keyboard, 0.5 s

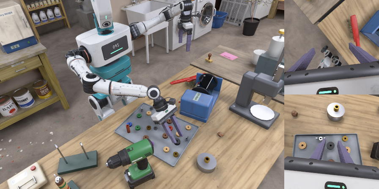R 107 780 590, 40 82 -42, -73 0 -69, 44. L 239 602 1230, 0 100 0, 21 0 -98, 128. Base. Camera 832, -6 64 77, 100 9 0

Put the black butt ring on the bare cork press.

R> f27 s1
